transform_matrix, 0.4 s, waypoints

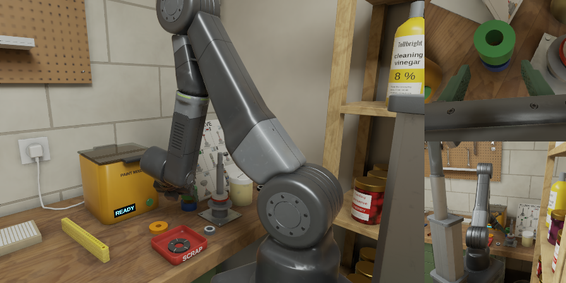R 496 74 62, 54 -45 -71, -64 -77 0, 71. Base. Camera -262 316 417, 89 -40 -21, -41 -91 0
matrix: 0.545 -0.639 0.543 0.496 -0.450 -0.769 -0.453 0.074 0.708 0.002 -0.707 0.062; gripper: 0.071
base: 0.000 0.000 0.000

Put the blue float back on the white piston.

matrix: 0.544 -0.639 0.543 0.531 -0.452 -0.769 -0.453 0.045 0.707 0.001 -0.707 0.018
